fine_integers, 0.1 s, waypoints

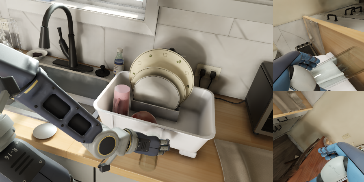R 542 100 308, 0 0 -100, 100 0 0, 81, tips 13 -10 103, 18 89 104, 3 90 105, -11 90 102. L 623 460 101, 2 82 -58, -100 2 -1, 76, tips 13 5 104, 18 -84 105, 3 -83 106, -10 -84 102. Camera 664 -18 598, -18 82 -54, 96 28 10
54203,10047,30813,-22208,-22209,34,8060,1251,-1033,10330,1776,8897,10428,329,8961,10529,-1056,8988,10218,62298,45990,10062,-16302,16531,8331,7578,1252,491,10422,1751,-8352,10540,295,-8341,10551,-1033,-8443,10218

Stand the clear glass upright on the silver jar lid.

54202,10046,30804,-22211,-22211,15,8060,1251,-1032,10330,1776,8896,10428,329,8961,10529,-1056,8988,10219,62296,45869,9668,-15184,15336,9601,7505,1246,538,10423,1747,-8346,10542,297,-8361,10550,-1002,-8377,10198
